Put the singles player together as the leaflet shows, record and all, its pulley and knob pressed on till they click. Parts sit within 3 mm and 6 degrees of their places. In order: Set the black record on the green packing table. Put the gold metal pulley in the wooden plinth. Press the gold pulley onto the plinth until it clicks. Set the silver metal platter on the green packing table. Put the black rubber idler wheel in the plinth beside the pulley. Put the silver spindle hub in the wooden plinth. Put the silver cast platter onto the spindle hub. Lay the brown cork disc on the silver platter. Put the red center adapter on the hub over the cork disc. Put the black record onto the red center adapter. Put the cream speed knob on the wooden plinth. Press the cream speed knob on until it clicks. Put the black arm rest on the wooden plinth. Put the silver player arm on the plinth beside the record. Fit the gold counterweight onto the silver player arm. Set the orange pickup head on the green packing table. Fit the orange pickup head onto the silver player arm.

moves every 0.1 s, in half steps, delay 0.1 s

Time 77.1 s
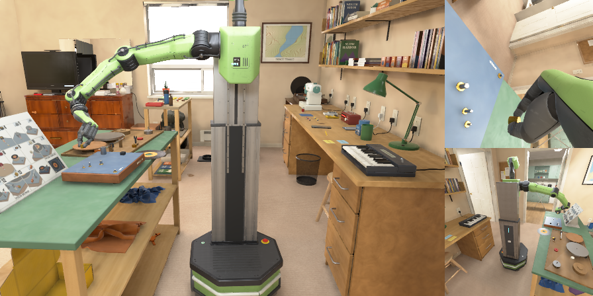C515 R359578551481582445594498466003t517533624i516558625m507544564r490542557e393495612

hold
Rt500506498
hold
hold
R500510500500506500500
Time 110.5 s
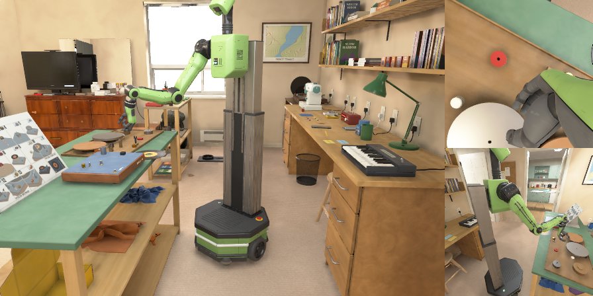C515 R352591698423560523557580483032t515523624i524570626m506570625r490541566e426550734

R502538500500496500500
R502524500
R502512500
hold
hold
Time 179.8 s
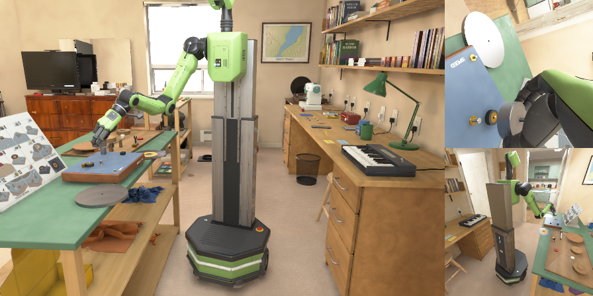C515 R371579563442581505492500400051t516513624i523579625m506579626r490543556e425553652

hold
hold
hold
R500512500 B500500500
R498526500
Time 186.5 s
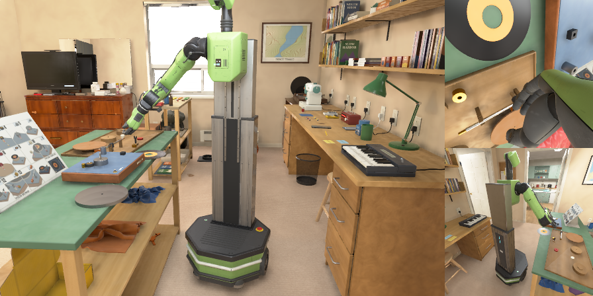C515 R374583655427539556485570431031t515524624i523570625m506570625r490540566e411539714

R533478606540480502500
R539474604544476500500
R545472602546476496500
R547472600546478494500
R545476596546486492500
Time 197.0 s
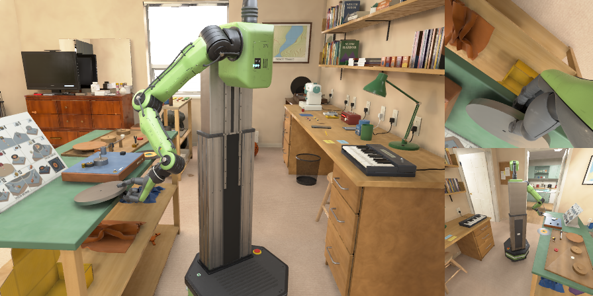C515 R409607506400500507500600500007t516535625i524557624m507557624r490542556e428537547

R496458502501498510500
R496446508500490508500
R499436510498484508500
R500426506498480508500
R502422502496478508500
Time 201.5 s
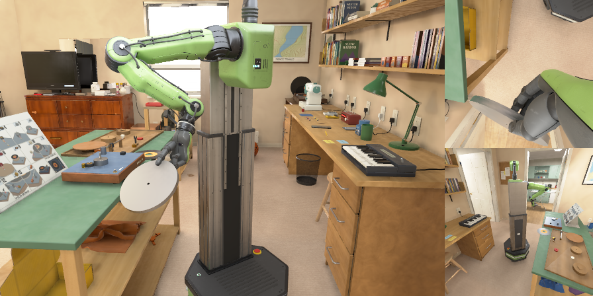C515 R452575472453523415514597519008t516536625i524558625m506560626r490543555e419493507

R467504450487510513500e491558557
R471504435487510511500e502552536
R484504431488504509500e509550524
R502498430492494506500e515544515
R522490427494484506500e518540505
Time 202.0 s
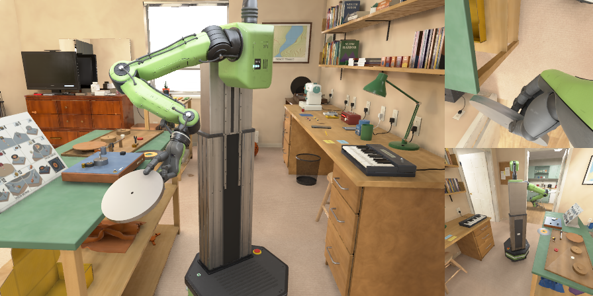C515 R446578459446514417507599512008t516536625i524558625m506560626r490543555e417511523

R540482424494472504500e518532497
R554478427494464504500e520524491
R563474437494460502500e516516491
R568474450492460502500
R568476462492460500500e512512497
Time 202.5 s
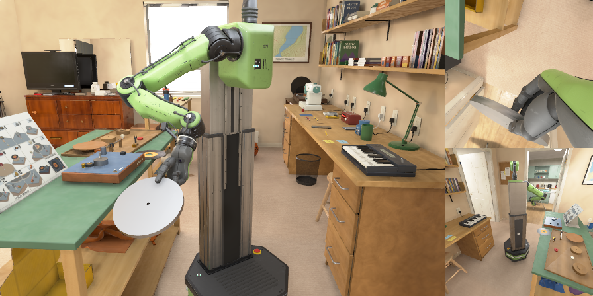C515 R459577442469512406502599512008t516536625i524559625m506560626r490543555e422523524

R571480470492460500500e516514507
R571480476492460498500e517512511
R571488484490460499500e515518511
R574488492488460497500e515520515
R576490496488460497500e517526521
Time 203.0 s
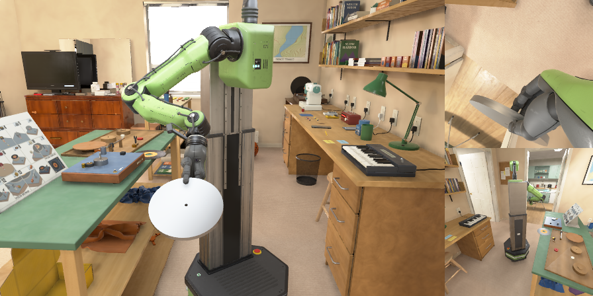C515 R478575438503509400499600509009t516536625i524559625m506560626r490543555e425529526

R576492502486460495500t503526489i497487496m499484493
R579492508484462493500
R579492514482464493500
R579488516480466491500
R573488516478470491500
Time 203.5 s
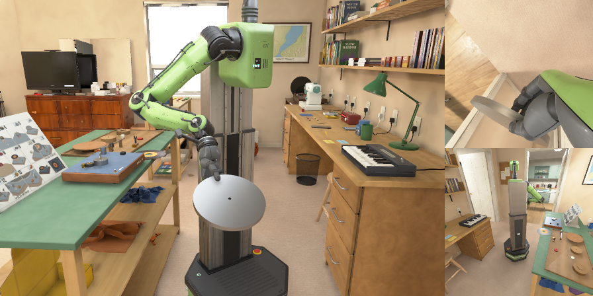C515 R498574441536498407502600499009t516536625i524559625m505560626r490543555e429536532

R565486517478474491500
R553486515480478491500
R545486514480482491500
R535488510484488493500e521522521
R524490507488492495500e510524509
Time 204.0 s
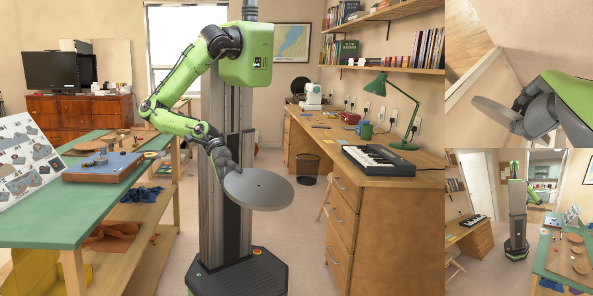C515 R512571446553482417510598485009t516536625i524559625m505560626r490543555e435543541

R516494503492496496500
hold
hold
R506496500496500496500
hold
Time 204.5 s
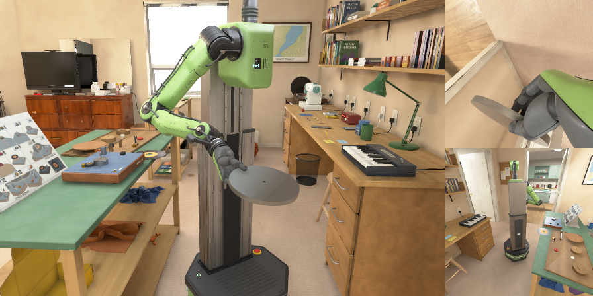C515 R514570447556479419511598483009t516536625i524559625m505560626r490543555e436545542

hold
R504496498496502496500 B500500498
Re508508502 B500500493
Re504512498 B500500486
Re497518490 B500500478
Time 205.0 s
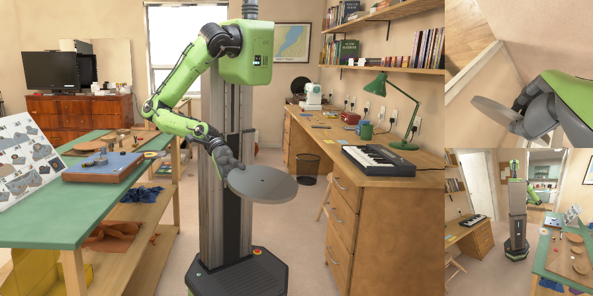C515 R513570448554479419512598482009t516536625i524559625m505560626r490543555e437544544

R504498496e493516488 B500500470
Rt502526489i497487495m500484493e495516490 B500500463
Re495516490 B500500456
Re495516490 B499500450
R504496498e493516490 B499500443
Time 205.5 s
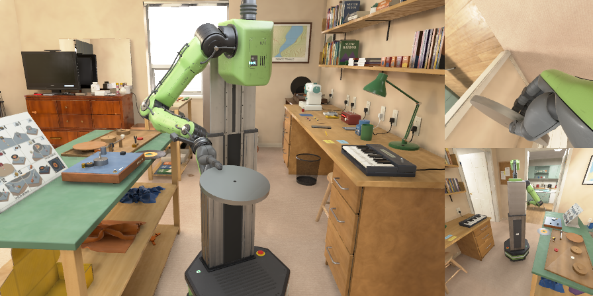C515 R495570450544479413510598481009t515536625i522559625m506560626r490543555e433544554

Re494516492 B499500439
Re494516492 B500500433
Re496518494 B500500428
R506498498496502496500e494520494 B500500424
Re496516494 B499500420
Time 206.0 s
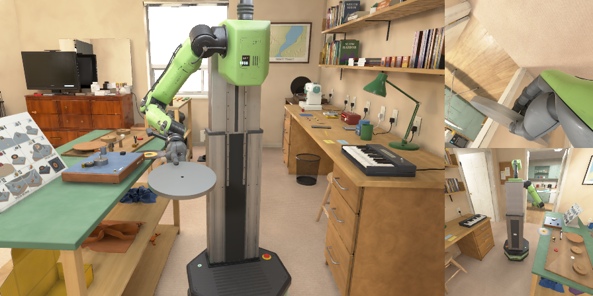C515 R463570460522479405505598479009t515536625i522559625m506560626r490543555e428544575

B499500418
Re506506498 B499500415
R504496498496500500500e500512496 B499500414
Re490518495 B499501412
R502496494 B500501412
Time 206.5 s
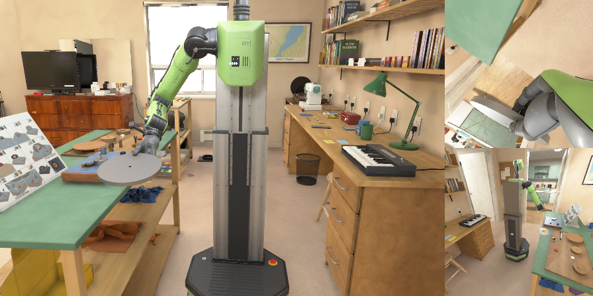C515 R428571484492479403499598479009t515536625i522559625m506560626r490543555e428544604

B500501413
B500501414
B499501415
B499501417
B499501421
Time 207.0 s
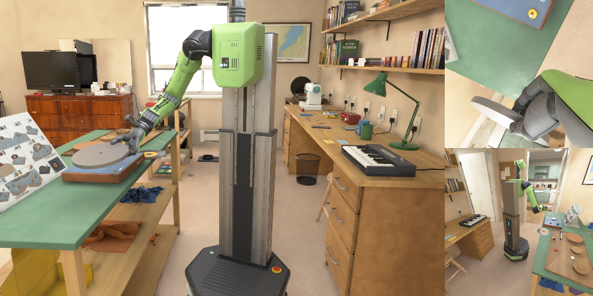C515 R401570518462479410493598481009t515536625i522559625m506560626r490543555e437544632

B500501425
B500501429
B500501433
B500501439
B500501445
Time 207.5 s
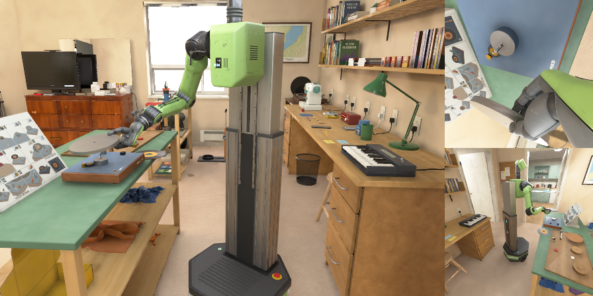C515 R388570551440479423488598483009t515536625i522559625m506560626r490543555e452544653

B500501451
B500501458
R500496492 B500501465
B501501472
R500496492496500504500 B501501480
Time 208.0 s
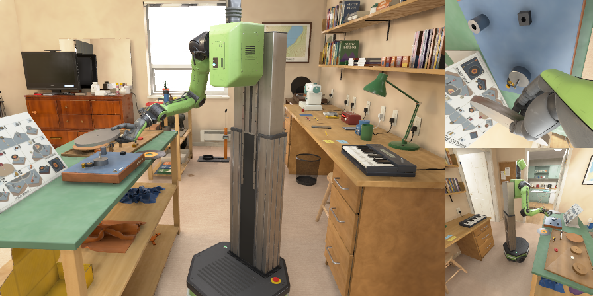C515 R384570573429479433485598485009t515536625i522559625m506560626r490543555e465544664

B500501487
B500501493
hold
hold
hold
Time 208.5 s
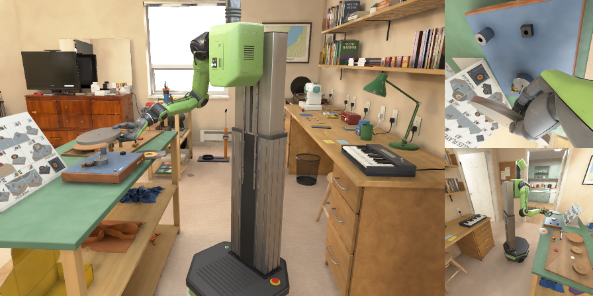C515 R384570577427479435485598485009t515536625i522559625m506560626r490543555e468545666

R502498500 B500500500
R502500500e502500496
R502502498e496510502
Re492520500
hold
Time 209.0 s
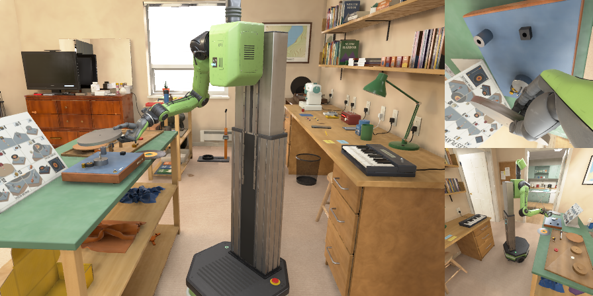C515 R384571578427479435485598485009t515536625i522559625m506560626r490543555e469544666

Re500510494
Re494514500
Re486520507
R498496498
Re500504496
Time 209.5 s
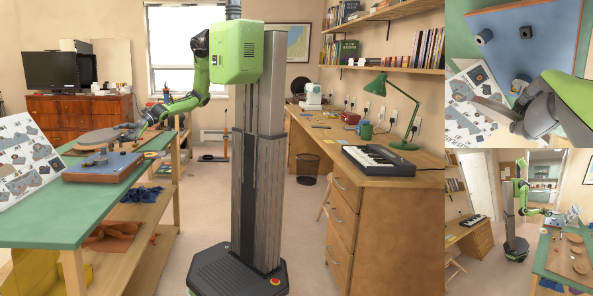C515 R384571578427479435485598485009t515536625i522559625m506560626r490543555e470543665

R498502496e502512492
R498516494496502504500e501530488
R494526492496504504500e511534477
R492538492496506504500
R494546492496506504500
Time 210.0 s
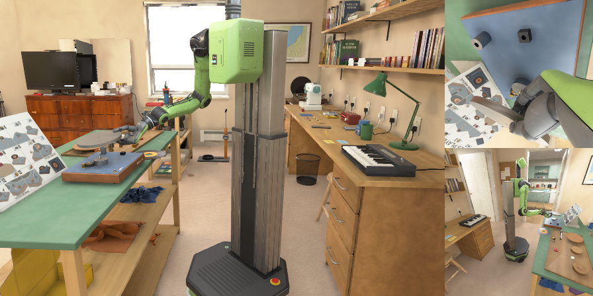C515 R383575578426478437484598485009t515536625i522559625m506560626r490543555e472545663

R495542490496506504500
R497534490496504502500
R499522490496504502500
R500514492
hold
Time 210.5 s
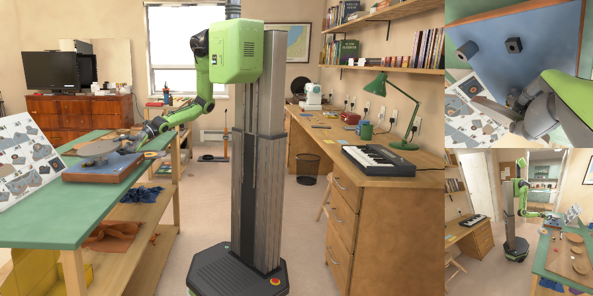C515 R383585577424478440484597485009t515536625i522559625m506560626r490543555e477551655

hold
hold
hold
Rt502526489i499488495
R496498494
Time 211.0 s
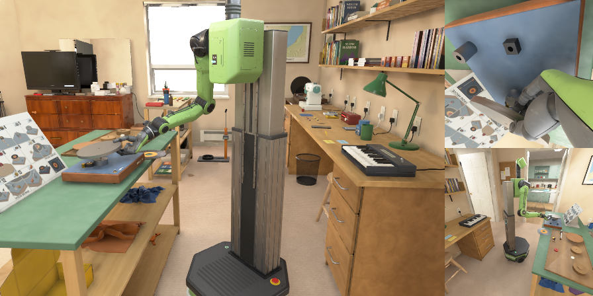C515 R383585577423478440484597485009t515536625i522559625m506560626r490543555e477551654

R494498494
hold
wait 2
R500498494496500504500
R502502494
R502508494
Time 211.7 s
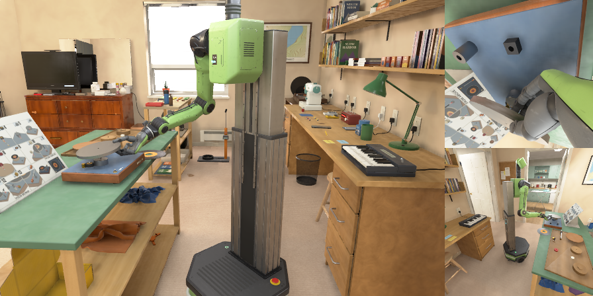C515 R383585577423477440483597484009t514536624i523559625m506560626r490543555e477552654

R500510494496502502500
R498508494498504500500
R498506494502504498500
R500504494504504498500
R502504494504506496500
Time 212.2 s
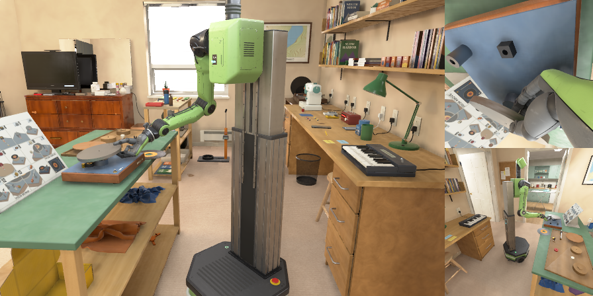C515 R383588576422479441485598486009t514536624i523559625m506560626r490543555e479553652

R500502494502506496500
R500502496502504498500
hold
R500502498
hold
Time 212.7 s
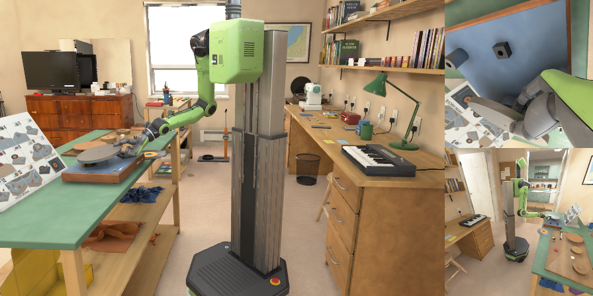C515 R384589575420484443488599489008t514536624i523558625m506559626r490543555e479554650

hold
R500500498502504498500t503524490i499490496m499486493
R502502496506508492500t503521492i499491497m499487494
R504504494509510486500t503520493i499492498m500488495
R506504492513512483500t503518493m500488495
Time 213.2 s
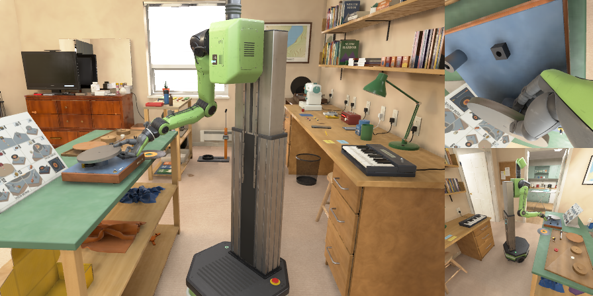C515 R384590575418488444491599491008t514536624i524558625m506559626r490543555e479554649

R506504492515514479500t502517494
R508504492515514477500t502516494i498492497m499488495
R505504490515514475500t501515495
R505506490515514475500t501514495m498489495
R505504488515514475500t501513496m498488494
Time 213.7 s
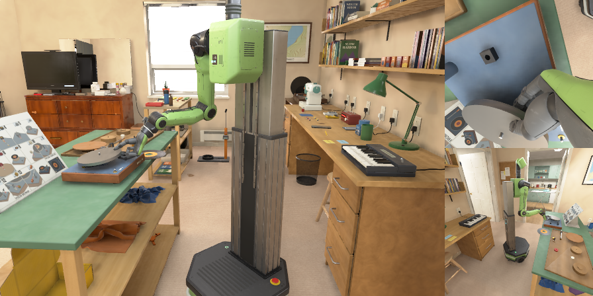C515 R385593574412511454510599504007t515537624i523559626m508559627r490543555e479558641

R505504488513514473500t501512496
R505504488511516473500
R505504488509516476500
R503504490509512478500
R504504492507510482500
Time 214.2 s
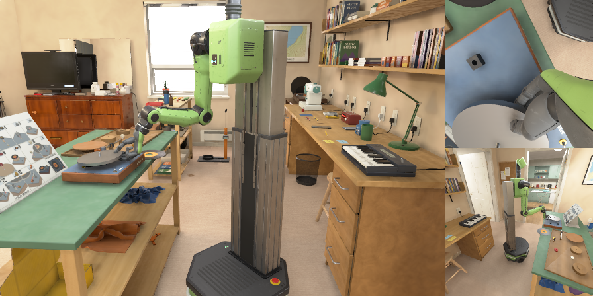C515 R386594572412535468533594511007t515538624i523560626m507560627r490543555e474561628

R504504494503508486500
R504502494501506490500
hold
hold
Rt501511497i499491497
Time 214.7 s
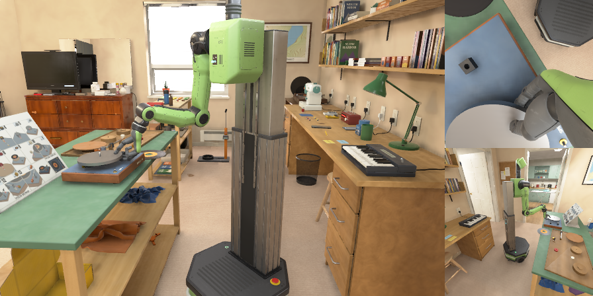C515 R387595571414545475543589512008t515537624i523560626m507560627r490543555e471562623

hold
R500504498504500496500t501509498i499493498m499490496
Rt500503499i500498499m500497498
Rt500500499i500501500m500501500
Rt500498500i500502500m500502500
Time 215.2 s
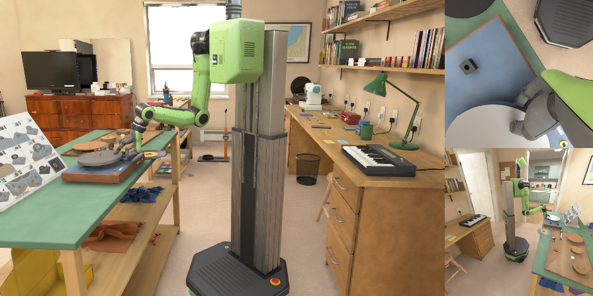C515 R387595571415546475544589513009t515536624i523561626m507560627r490543555e470562622

Rt500497500i499503500m500503500
Rt500496500i499504499m500504499
R500500498t500493500i500505499m500506498r500498504
Ri501502500m500504499r500497506
Rm500502499r500497507
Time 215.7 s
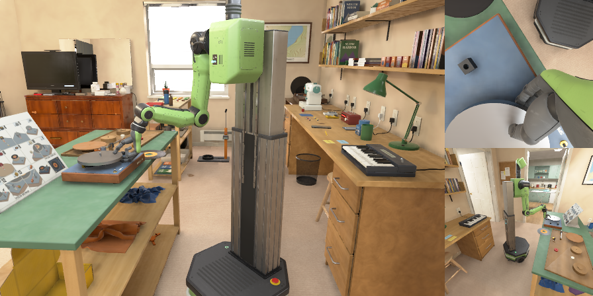C515 R387596570415547475545588513021t515530624i523567625m507565625r490542557e470562622

Rr500499506
Rm499501500r500500505
R508500504
R514498505500498500500m499502501
R520496509
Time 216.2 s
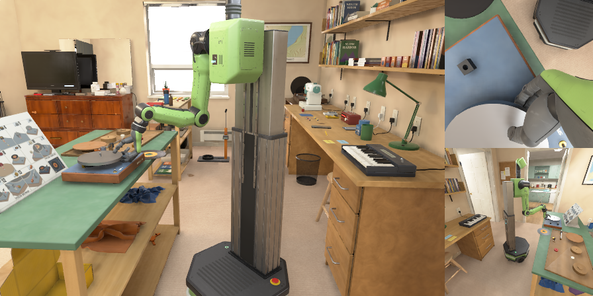C515 R388596571415547475545588513023t515528624i524566626m506565625r490540566e470562622

R522492509500498500500
R525488511500498500500
R527484511500496500500m501499500
R527476511
R522468509
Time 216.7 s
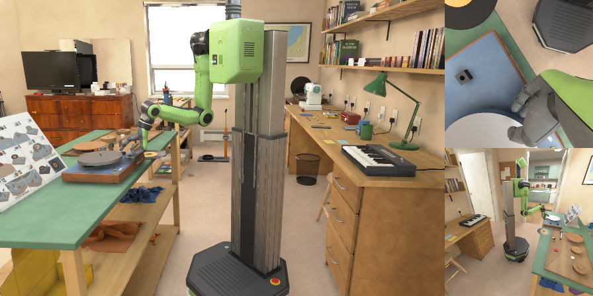C515 R394593573416547473545588515024t515528624i524566626m506566626r490540566e475562626

R512454503500502500500
R502446500500504500500
R498444498500506500500
R500450500
R502462502500504500500
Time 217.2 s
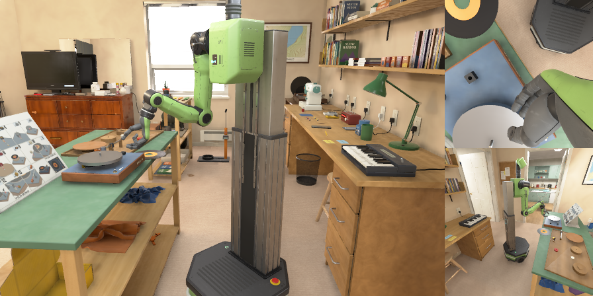C515 R396580574415547475545588513023t515528624i524566626m507566626r490540566e474562625

R500474502
R500488500
hold
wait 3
R502500502
hold
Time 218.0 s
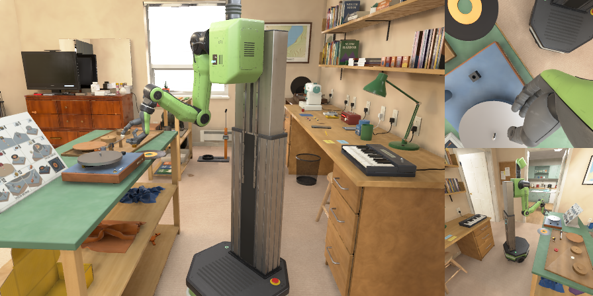C515 R397576574415547476545588513023t515528624i524566626m507566626r490540566e472562624

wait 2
Rt500499500i500502500m500500499
Rt500491502i499511502m499491493
Rt500477503i497526502m498481477
Rt501469501i496533499m499480462
Rt500469497i493527496m499487462
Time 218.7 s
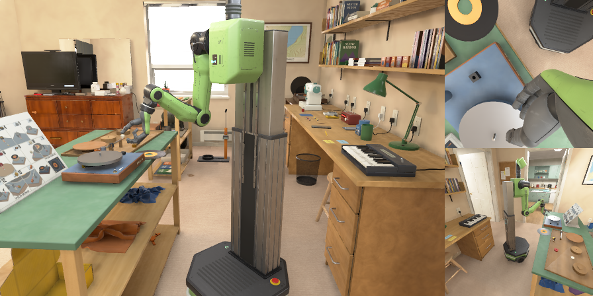C515 R397576574415547476545588513034t515519626i523578628m507556617r490540566e472562624

Rt500481496m500496476
Rm501500488
Ri498502499m501500493
hold
R492502500500504500500t500509501i499492501
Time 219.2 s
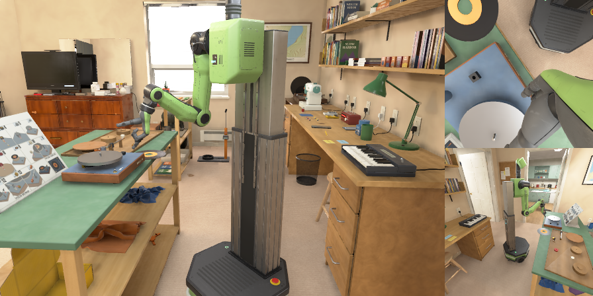C515 R397576574415547476545588513071t515488623i516605624m506544576r490540566e472562624

R474506499500512498500t501511501i500488501
R450508499500522496500t500514501i500488501
R426508498502534492500t500512500
R410504503502544492500t500512500i500492499
R398496505500554492500t500513500i500490500
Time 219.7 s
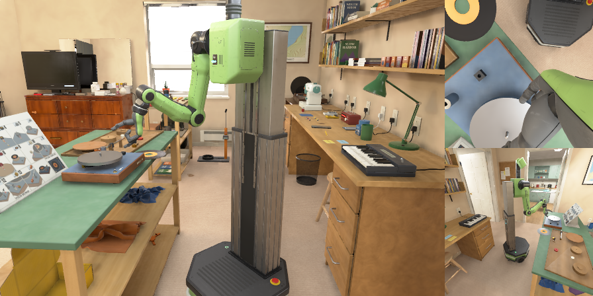C515 R388577575414550489549587506049t515503625i515591626m506543574r490540566e463561620

R396486511500558492500t500512500i500490500
R403476515500558494500t500511500i500488500
R415468516500554494500t500509500i500488500
R429466516498550496500t500508500i500487500
R445466515498542498500t500508500i500494500
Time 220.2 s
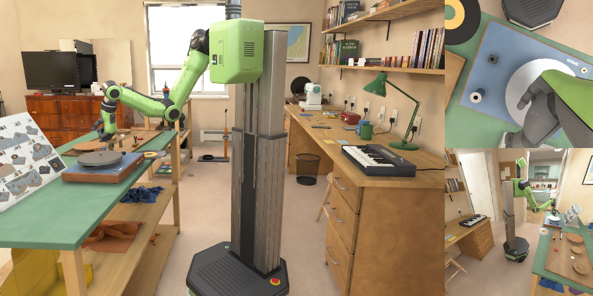C515 R362574579422555531551583480024t515520625i515574626m506543574r490540566e437552608

R459470514498534498500t500503500i500495500
R471476512500526498500t500504500
R480484509500518498500t500503499i500494499
R488490505500510500500t500502500i500499500
R496496500500504500500
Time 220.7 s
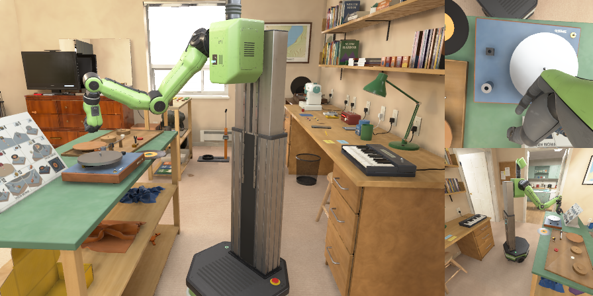C515 R352567583436557551545582465012t515528624i515565626m506543574r490540566e425543603

Ri500501500
hold
hold
B500500496
B500500486
B500500471
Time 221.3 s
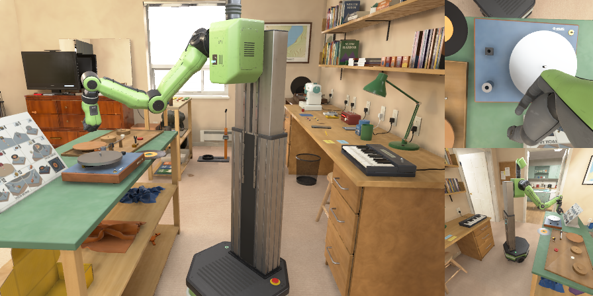C515 R352566584437557552545582464011t515528625i516565625m506543574r490540566e424542602

R500498504 B500500455
B500500442
R500500504500502500500 B500500433
B500500428
B500500425
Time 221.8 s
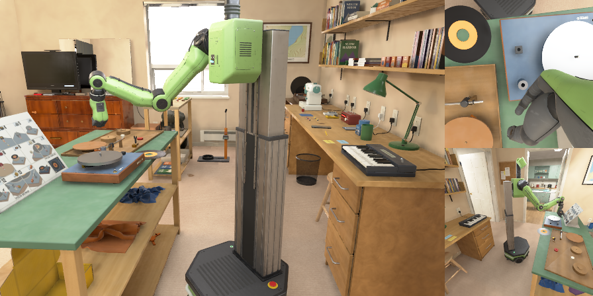C515 R354566612447557562538582457011t515528625i516565625m506543574r490540566e428542618

B500500426
B500500431
B500500440
B500500451
B500500465
